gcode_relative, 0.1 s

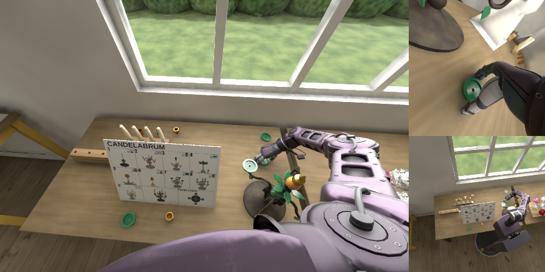R 381 -378 13, 0 0 -100, 0 100 0, 72, tips 12 -3 105, 20 82 105, 6 82 105, -8 34 55, -18 33 50. Base. Camera 121 -17 697, 56 -11 -82, -19 -98 0

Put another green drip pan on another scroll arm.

G91 G1 X0.0 Y0.0 Z0.0 A0.0 B0.0 C0.0 S72.3
